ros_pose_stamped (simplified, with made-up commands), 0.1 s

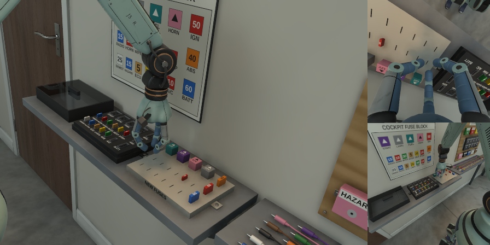R 387 -263 72, 0 0 -100, 27 96 0, 22, tips 0 -19 146, 16 9 146, -16 9 147. Base. Camera -297 -698 552, 80 40 -44, 49 -86 11
pose: {position: {x: 0.3865, y: -0.2628, z: 0.0724}, orientation: {x: -0.136, y: -0.991, z: -0.002, w: 0.001}}
gripper: {position: 0.0217}
thumb: {thumb_x: 0.0000, thumb_y: -0.0189, thumb_z: 0.1463}
index: {index_x: 0.0164, index_y: 0.0092, index_z: 0.1464}
middle: {middle_x: -0.0163, middle_y: 0.0094, middle_z: 0.1468}
base: {forward: 0.0000, left: 0.0000, turn_left: 0.000}

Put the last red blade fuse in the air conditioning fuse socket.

pose: {position: {x: 0.3814, y: -0.3121, z: 0.0701}, orientation: {x: -0.136, y: -0.991, z: 0.001, w: 0.001}}
thumb: {thumb_x: 0.0000, thumb_y: -0.0187, thumb_z: 0.1456}
index: {index_x: 0.0161, index_y: 0.0093, index_z: 0.1466}
middle: {middle_x: -0.0160, middle_y: 0.0093, middle_z: 0.1463}
base: {forward: 0.0000, left: -0.0001, turn_left: 0.000}
